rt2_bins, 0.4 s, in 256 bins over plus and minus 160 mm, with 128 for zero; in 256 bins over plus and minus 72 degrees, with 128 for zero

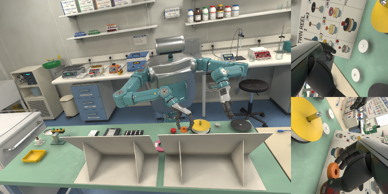R 592 -133 121, 38 -22 -90, 61 79 7, 35, tips 15 19 124, 21 71 125, 4 68 125. L 603 149 153, 30 37 -88, -78 62 0, 96, tips 15 27 115, 21 -120 115, 4 -120 117. Base. Camera 1305 -445 715, -88 15 -44, 24 96 -14

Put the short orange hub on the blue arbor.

0 101 191 138 125 124 157 202 128 129 128 128 128 128 128 128 128 128 128 128 128 128 128 0 128 128 128 128 128 128 128 128 128 128 128 128
